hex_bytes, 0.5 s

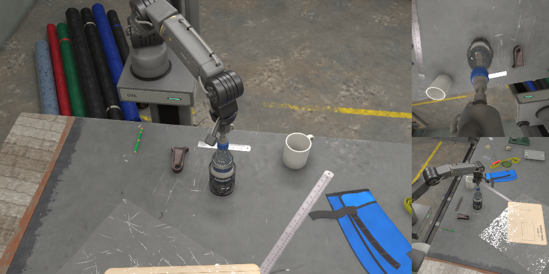R 32 885 734, 0 100 0, -99 0 13, 40. Base. Camera 1104, -1 76 65, 100 2 0

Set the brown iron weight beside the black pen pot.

68CA818D3800800800000800800800
